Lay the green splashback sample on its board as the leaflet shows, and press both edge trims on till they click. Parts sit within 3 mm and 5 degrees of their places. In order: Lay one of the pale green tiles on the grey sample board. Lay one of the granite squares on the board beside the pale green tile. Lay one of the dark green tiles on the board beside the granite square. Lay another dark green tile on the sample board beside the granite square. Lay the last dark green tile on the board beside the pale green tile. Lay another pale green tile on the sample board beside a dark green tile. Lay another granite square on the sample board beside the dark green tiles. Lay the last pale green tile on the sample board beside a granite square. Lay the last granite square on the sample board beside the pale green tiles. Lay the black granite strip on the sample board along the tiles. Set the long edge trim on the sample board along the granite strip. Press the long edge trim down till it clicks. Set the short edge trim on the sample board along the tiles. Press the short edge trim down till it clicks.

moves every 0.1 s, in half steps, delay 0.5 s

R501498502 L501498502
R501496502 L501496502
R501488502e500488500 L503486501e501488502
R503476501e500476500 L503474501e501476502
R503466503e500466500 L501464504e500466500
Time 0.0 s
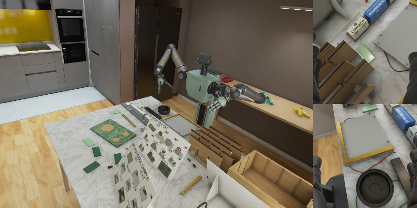C529 R540709707539547421409507460126t500425645i523574647m500574647r477574647e552630817 L623698603418557494517534592126t500576645i523426647m500426647r477426647e744688641

R501456504e503460501 L501456504e499462498
R501448502e505456503 L501448502e499458496
R501452502e503458501 L503452501e499458498
R501456502e503460501 L503456501e500458500
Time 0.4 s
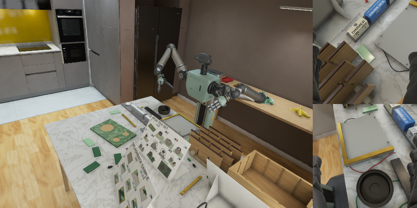C529 R540707707539547421409507460126t500425645i523574647m500574647r477574647e552629817 L623696603418557494517534592126t500576645i523426647m500426647r477426647e744687641

R501460502e500462500 L501460502e500460500
R503460501e500462500 L501460502e500462500
R503462501e498462501 L501462504e500464500
R501458502e500460500 L501458504e500460500
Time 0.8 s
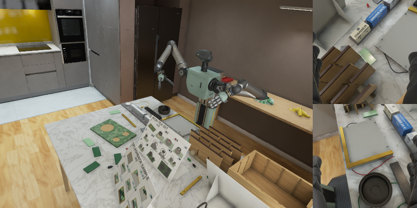C529 R540697707539547421409507460126t500425645i523574647m500574647r477574647e553621817 L623686603418557494517534592126t500576645i523426647m500426647r477426647e744678640

R501460504e500460500 L501460502e501460502
R501460504e500460500 L501460502e500460500
R503458501e500460500 L503458501e500460500
R501462502e498462501 L503460501e501462502
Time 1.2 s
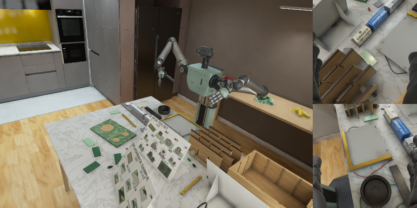C529 R540688707539547421409507460126t500425645i523574647m500574647r477574647e553612817 L623677603418557494517534592126t500576645i523426647m500426647r477426647e744669640

R501462502e498462501 L501462504e501462502
R501460502e500460500 L501460504e500462500
R501458504e500460500 L501458502e500460500
R503460503e500460500 L501460502e500460500
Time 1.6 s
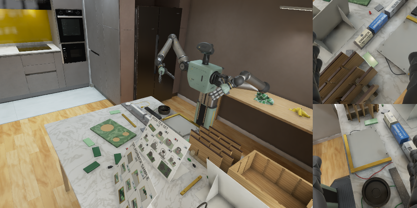C529 R540679707539547421409507460126t500425645i523574647m500574647r477574647e553603817 L623668603418557494517534592126t500576645i523426647m500426647r477426647e744661640

R503458501e500460500 L501458502e500460500
R501462502e497462499 L503462503e501462502
R501472502e492462496 L503472503e502464506
R501484504e492474496 L501484502e502476506
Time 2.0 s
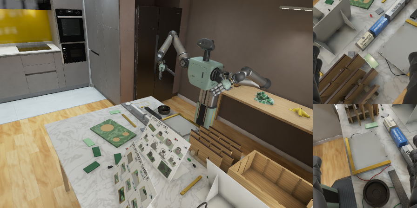C529 R540671707539547421409507460126t500425645i523574647m500574647r477574647e553595817 L623660603418557494517534592126t500576645i523426647m500426647r477426647e744652640

L501492502
R503498501
R503498501
hold
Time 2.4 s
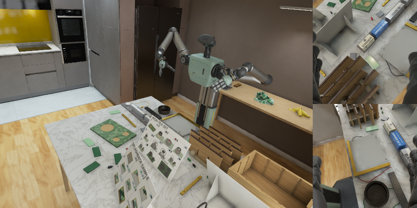C529 R540663707539547421409507460126t500425645i523574647m500574647r477574647e553586817 L623652603418557494517534592126t500576645i523426647m500426647r477426647e744643640

hold
hold
R497498503500502500500
R491498505499506498500
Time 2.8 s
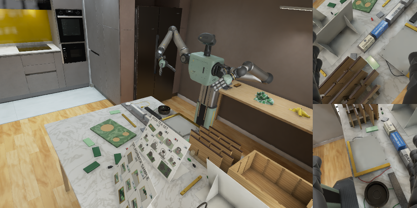C529 R540662707539547421409507460126t500425645i523574647m500574647r477574647e552583817 L623651603418557494517534592126t500576645i523426647m500426647r477426647e744640641

R484500508499510498500e503510516
R476500510501514497500e506516523
R471500514501518496500e509518527
R463502517500522494500e508522531
R458504519501526491500e510528537
R454508520501530489500e509534539
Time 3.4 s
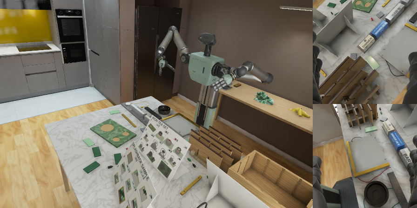C529 R539661708537547420408508462126t500425645i523574647m500574647r477574647e552583817 L623650603418557494517534592126t500576645i523426647m500426647r477426647e744640641

R451512523499532485500e507542540
R450516526501532483500e508546542
R450522526501534483500e508552544
R451526525500536481500e506558542
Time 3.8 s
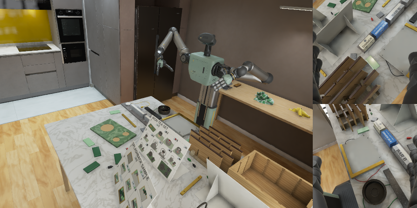C529 R532662710528546416404511474126t500425645i523574647m500574647r477574647e554587823 L623650603418557494517534592126t500576645i523426647m500426647r477426647e744640641

R455534522501534477500e498564539
R460540518502534474500e494568534
R465548514503532472500e491572528
R473552507503530472500e486572520
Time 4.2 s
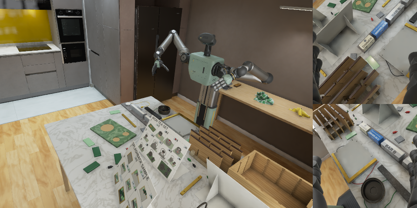C529 R520665714513544411403522497126t500425645i523574647m500574647r477574647e555596832 L623650603418557494517534592126t500576645i523426647m500426647r477426647e744640641

R479558501505528471500e482574515
R487562494507524470500e475574506
R496564487509520472500e467570496
R502566480512518473500e459564486
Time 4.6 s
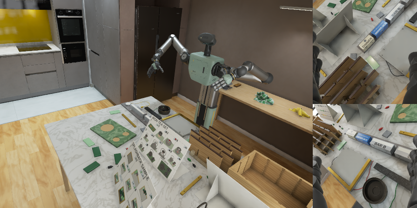C529 R509672719497543410411539522126t500425645i523574647m500574647r477574647e555610841 L623650603418557494517534592126t500576645i523426647m500426647r477426647e744640641

R507564477514516474500e458562481
R512564473518514477500e452556472
R516562473521510480500e449546467
R517556475523508486500
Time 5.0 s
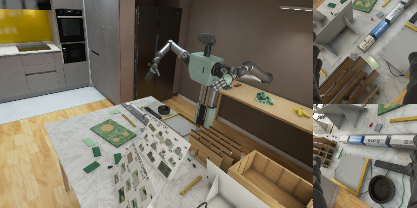C529 R504685719489547413428557540126t500425645i523574647m500574647r477574647e551626844 L623650603418557494517534592126t500576645i523426647m500426647r477426647e744640641

R516552480524508490500
R514546485525506494500e449522454
R508540491527504499500e449510450
R501532496528504503500e452492446 Le501498504
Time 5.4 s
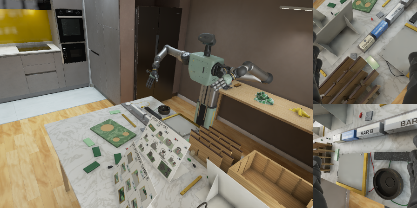C529 R505700714489558419446565554126t500425645i523574647m500574647r477574647e542640840 L623650603418557494517534592126t500576645i523426647m500426647r477426647e744640641

R494526502528506507500e455486448
R488520508527506512500e459480448
R483514512528504514500e462476450
R478506516526504514500e469474453 Le499504496
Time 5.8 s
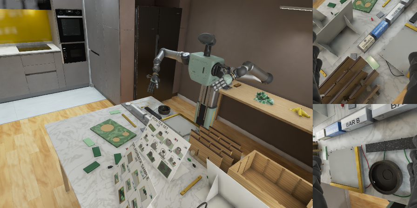C529 R508713710491572431456559568126t500425645i523574647m500574647r477574647e531647831 L622650603418557494517534592126t500576645i523426647m500426647r477426647e744640641

R474500517522504516500e475470456
R471496520521504518500e481468462
R470488518519504519500e483468461
R471486520517506518500e485472467 Le503496501
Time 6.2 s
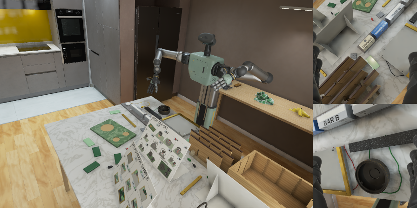C529 R506719710485584448456541580126t500425645i523574647m500574647r477574647e522644820 L623650603418557494517534592126t500576645i523426647m500426647r477426647e744640641

R472486518513504514500e489476474
R476486517511504513500e492476475
R480488515510504511500e493480479
R485488511508502510500e495486485
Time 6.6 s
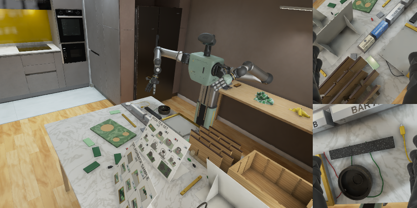C529 R500720713473589464455522587126t500425645i523574647m500574647r477574647e516638811 L623650603418557494517534592126t500576645i523426647m500426647r477426647e744641641

R490492508504500507500e497490486
R495496504503500503500
hold
hold
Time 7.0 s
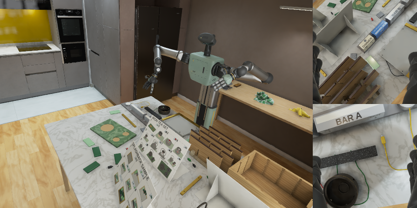C529 R494717717462589475456507590126t500425645i523574647m500574647r477574647e514632806 L623650603418557494517534592126t500576645i523426647m500426647r477426647e744640641

hold
hold
R503498503
hold
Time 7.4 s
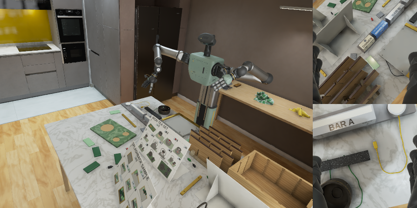C529 R491716719457588479457501590126t500425645i523574647m500574647r477574647e514630803 L623650603418557494517534592126t500576645i523426647m500426647r477426647e744640641

R503496503
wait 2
R501500502
hold
L498504501494504500500
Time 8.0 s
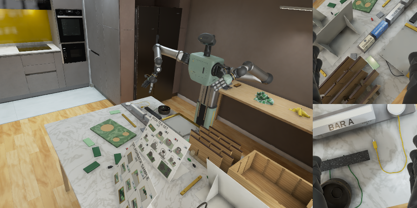C529 R491716719457588479457501590126t500425645i523574647m500574647r477574647e514630803 L623650603418557494517534592126t500576645i523426647m500426647r477426647e744640641

L493508498487510498500
L487512498480516496500
L484516495473520496500
L481518494472522497500
L482518496473522496500
L484518495472522497500
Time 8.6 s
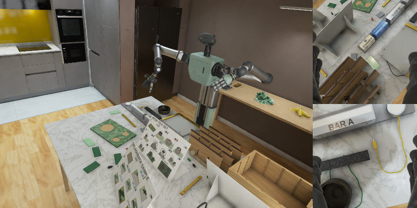C529 R491716719457588479457501590126t500425645i523574647m500574647r477574647e514630803 L622651603418557494518536592126t500576645i523426647m500426647r477426647e744640641

L484518495472524497500
L482518498471524495500
L483520499471522495500
L482520498473522494500
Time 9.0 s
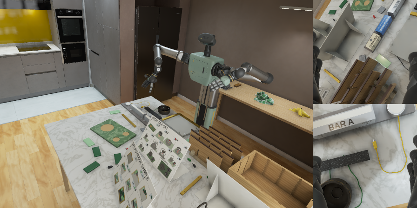C529 R491716719457588479457501590126t500425645i523574647m500574647r477574647e514630803 L619654601419558495532551580126t500576645i523426647m500426647r477426647e742639637

L483518499473522494500
L482518498472522497500
L485518499473524496500
L485520499473524494500
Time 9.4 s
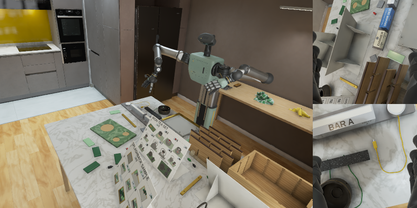C529 R491716719457588479457501590126t500425645i523574647m500574647r477574647e514630803 L614659600420560497546565560126t500576645i523426647m500426647r477426647e739637632

L484520501473522494500
L485520501473522494500
L485518501473524494500
L485518501473524494500
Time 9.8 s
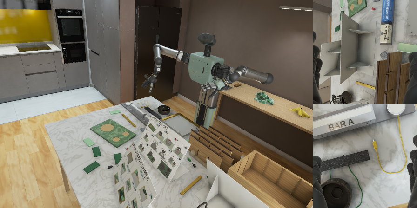C529 R491716719457588479457501590126t500425645i523574647m500574647r477574647e514630803 L610663599422562497557574536126t500576645i523426647m500426647r477426647e736636628

L486518503473524494500
L486518503473524494500
L486520503475524494500
L485520501475524494500
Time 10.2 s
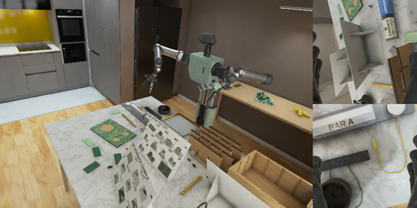C529 R491716719457588479457501590126t500425645i523574647m500574647r477574647e514630803 L606668599424565498564576510126t500576645i523426647m500426647r477426647e733636623

L487518500475524494500
L488518502475524494500
L489518504475524494500
L489518504474526492500
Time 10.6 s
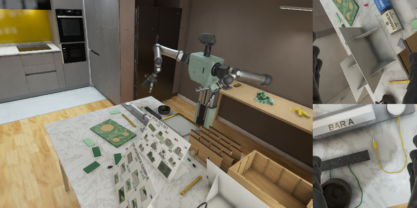C529 R491716719457588479457501590126t500425645i523574647m500574647r477574647e514630803 L603673598426567498567572482126t500576645i523426647m500426647r477426647e729636618

L489518504474526492500
L488518502475526494500
L491518503475524494500
L491518503475524494500
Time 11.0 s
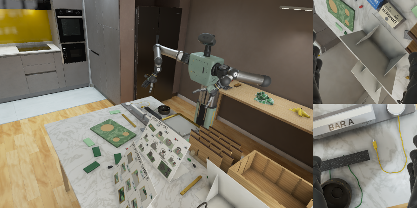C529 R491716719457588479457501590126t500425645i523574647m500574647r477574647e514630803 L599677598429571498564563457126t500576645i523426647m500426647r477426647e724637613

L491518503474526492500
L492518503476526491500
L492516503478526492500
L494510502484518495500
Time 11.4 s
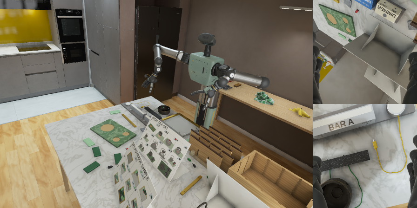C529 R491716719457588479457501590126t500425645i523574647m500574647r477574647e514630803 L597682598433574497556549434126t500576645i523426647m500426647r477426647e719638608

hold
hold
hold
hold
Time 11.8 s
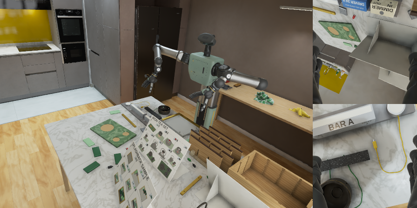C529 R491716719457588479457501590126t500425645i523574647m500574647r477574647e514630804 L594686599436577496544532416126t500576645i523426647m500426647r477426647e714640604

hold
L503498503
hold
hold
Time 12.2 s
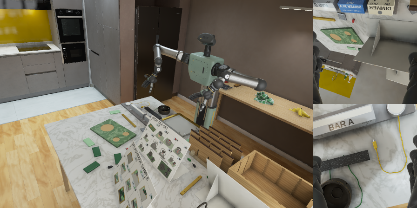C529 R491716719457588479457501590126t500425645i523574647m500574647r477574647e514630804 L593688598438578495537524411126t500576645i523426647m500426647r477426647e712641603

L499504503491512497500
L494514502481522494500
L492518501476526491500
L492518503476526491500
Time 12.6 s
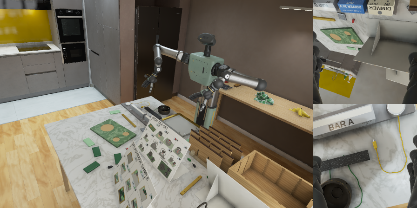C529 R491716719457588479457501590126t500425645i523574647m500574647r477574647e514630804 L594688599438578495538524411126t500576645i523426647m500426647r477426647e712641603

L492516503476526491500
L495516504478528491500
L496514501478528491500e478504486
L496514501478526491500e478502486
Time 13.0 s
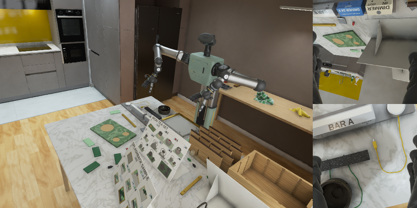C529 R491716719457588479457501590126t500425645i523574647m500574647r477574647e514630804 L593690599440579494528515405126t500576645i523426647m500426647r477426647e710642602

L496514501478526491500
L496514501478528491500
L496514499478528491500
L496514499478526491500
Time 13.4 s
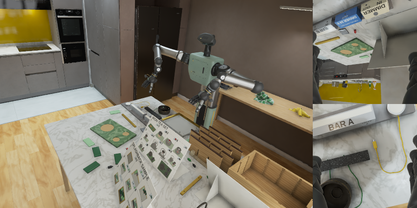C529 R491716719457588479457501590126t500425645i523574647m500574647r477574647e514630804 L591694599444582492508496400126t500576645i523426647m500426647r477426647e705644599

L496514501478526491500
L498512501478528491500
L498512501480528490500
L499512498479528488500
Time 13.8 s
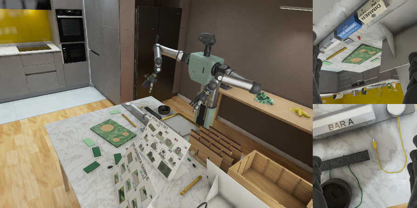C529 R491716719457588479457501590126t500425645i523574647m500574647r477574647e514630803 L590697598447584489489481402126t500576645i523426647m500426647r477426647e700645596

L499510498479528488500
L499510498479528488500
L499510498481528487500e476498491
L499510498482526489500e481492494
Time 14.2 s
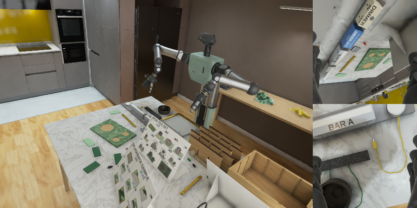C529 R491716719457588479457501590126t500425645i523574647m500574647r477574647e514630803 L589700598451586485465465413126t500576645i523426647m500426647r477426647e696647595

L499510498480526490500e479490494
L499512498479528488500e478488492
L499510496479528488500e477490495
L501506496481528487500e483490493
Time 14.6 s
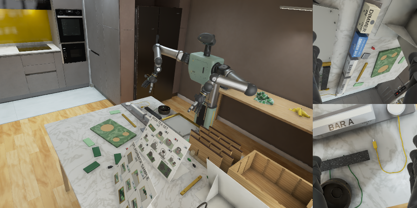C529 R491716719457588479457501590126t500425645i523574647m500574647r477574647e514630804 L588703597456588482444457429126t500576645i523426647m500426647r477426647e691648593

L501508497481528487500
Re499500498 L501508496480528486500e479488494
L501506496482526485500e475480494
Re499502498 L503504495482528485500e481480494
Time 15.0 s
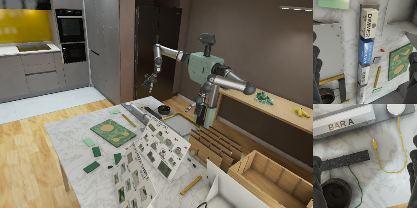C529 R491716719457588479457501590126t500425645i523574647m500574647r477574647e514630804 L588706596459588477427453450126t500576645i523426647m500426647r477426647e687646592

L503508495480528486500
L503506495481526487500e482486498
L501504497484524489500e482480498
L501504496486522490500e485480499
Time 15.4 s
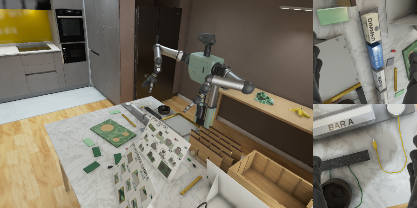C529 R491716719457588479457501590126t500425645i523574647m500574647r477574647e514630804 L588708594463589472415456473126t500576645i523426647m500426647r477426647e684644591

L501504497489516491500
L502502499492512494500e489488499
L503500501
hold
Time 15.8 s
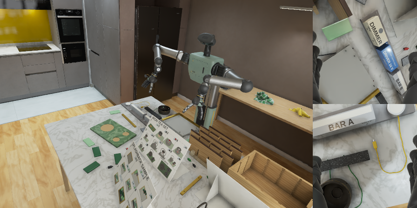C529 R491716719457588479457501590126t500425645i523574647m500574647r477574647e514630804 L588709593466588467408462495126t500576645i523426647m500426647r477426647e680640590

hold
hold
B500496500
B499488500
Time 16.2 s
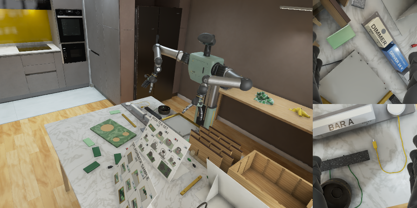C529 R491716719457588479457501590126t500425645i523574647m500574647r477574647e514630804 L588711592467587464406469511126t500576645i523426647m500426647r477426647e678636590

B497479500
B496471500
B496463500
B495455500
B494449501
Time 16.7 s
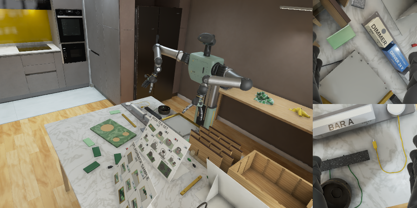C529 R491716719457588479457501590126t500425645i523574647m500574647r477574647e513630804 L588711592467587464406469511126t500576645i523426647m500426647r477426647e677636590

B494444501
B494439500
B493436500
B493434500
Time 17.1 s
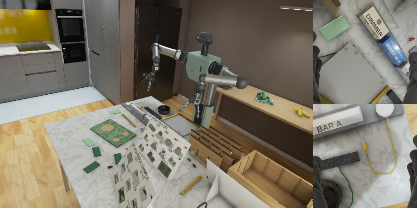C529 R485715730457588479457500590126t500425645i523574647m500574647r477574647e507630815 L582711603467587464406469511126t500576645i523426647m500426647r477426647e671636601

B493433500
B492433500
B492433501
B493435501
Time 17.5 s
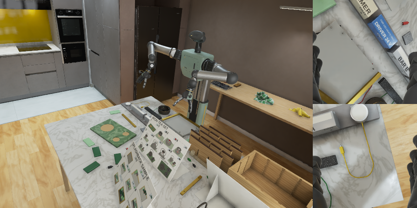C529 R472716750457588479457501590126t500425645i523574647m500574647r477574647e495630835 L569711623467587464406469511126t500576645i523426647m500426647r477426647e659636622

B494439500
B494442500
B494448500
B494454500
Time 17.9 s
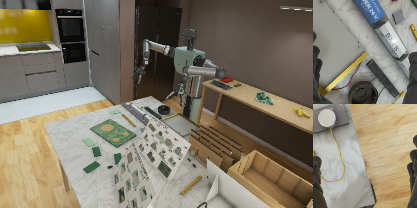C529 R457716776457588479457501590126t500425645i523574647m500574647r477574647e479630861 L553710649467587464406469511126t500576645i523426647m500426647r477426647e644636647

L506500498500500500500 B495460500
B497468501
L505500496 B498476501
B498484500
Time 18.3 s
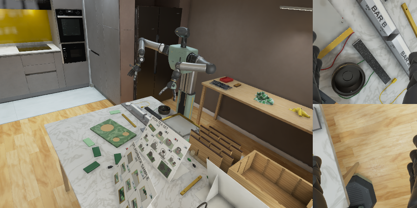C529 R442716800458588479457501590126t500425645i523574647m500574647r477574647e465630884 L539710673467587464406469511126t500576645i523426647m500426647r477426647e630636671

hold
B500497502
B500495508
B500489515
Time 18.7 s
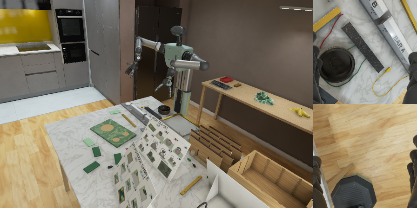C529 R433716815458588478457501590126t500425645i523574647m500574647r477574647e455630899 L530710689467587463405469511126t500576645i523426647m500426647r477426647e620636686

B500484522
B501478529
B501473535
B501470540
